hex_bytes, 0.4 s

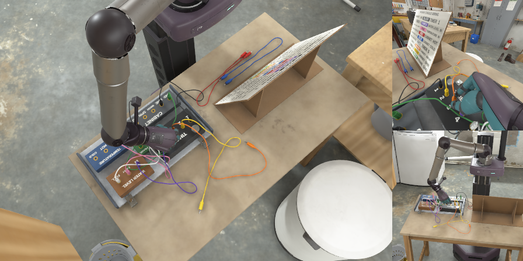R -130 1075 447, 20 85 49, 94 -2 -34, 1, tips 14 33 126, 16 54 126, 6 44 66, -10 42 59, -21 40 53. Base. Camera 1149, -5 92 38, 100 5 0

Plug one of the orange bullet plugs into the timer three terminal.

7F77F9812800800800FFF800800800800800800800800800800800800800800800800800800
